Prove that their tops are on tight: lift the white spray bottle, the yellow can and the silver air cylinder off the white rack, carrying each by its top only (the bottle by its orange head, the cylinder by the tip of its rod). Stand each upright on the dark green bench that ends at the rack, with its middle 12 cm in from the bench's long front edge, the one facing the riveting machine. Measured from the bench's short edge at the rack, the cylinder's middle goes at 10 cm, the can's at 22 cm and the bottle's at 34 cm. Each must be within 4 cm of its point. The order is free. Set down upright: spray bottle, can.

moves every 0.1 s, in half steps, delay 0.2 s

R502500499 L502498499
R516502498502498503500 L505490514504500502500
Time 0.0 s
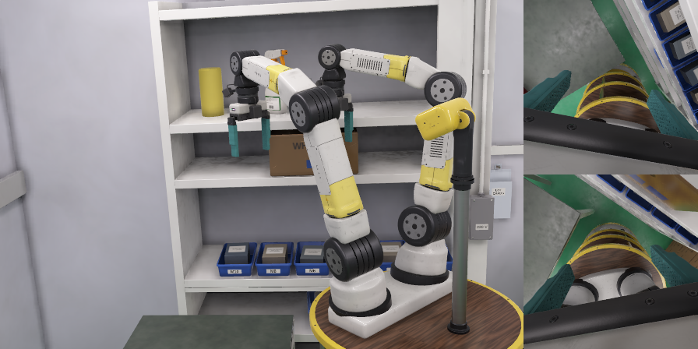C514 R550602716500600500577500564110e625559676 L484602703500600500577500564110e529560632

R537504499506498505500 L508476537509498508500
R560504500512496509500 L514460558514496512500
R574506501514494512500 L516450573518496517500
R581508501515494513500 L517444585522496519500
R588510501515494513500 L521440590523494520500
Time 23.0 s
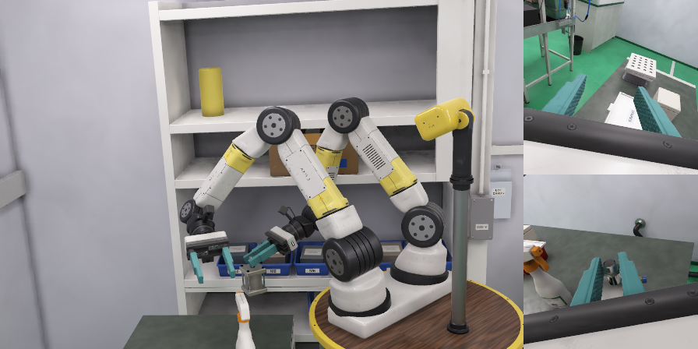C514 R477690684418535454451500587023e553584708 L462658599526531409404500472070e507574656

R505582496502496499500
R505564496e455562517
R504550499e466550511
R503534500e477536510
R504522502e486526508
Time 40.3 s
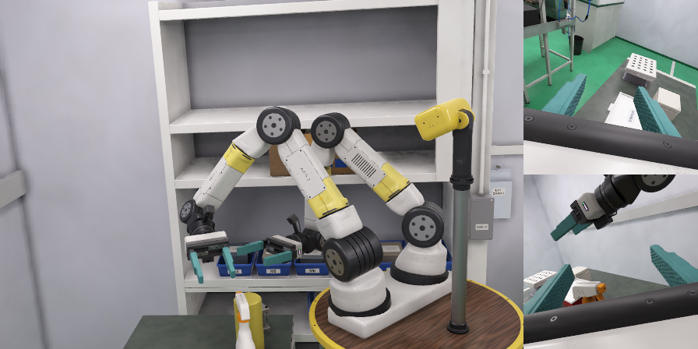C514 R481669659425492434434500575110e547588705 L462658599526531409404500472070e507574656

hold
hold
hold
hold
hold
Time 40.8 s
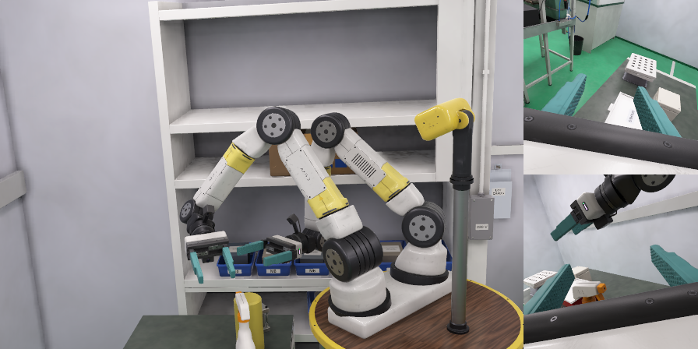C514 R481669659425492434434500575110e547588705 L462658599526531409404500472070e507574656

done
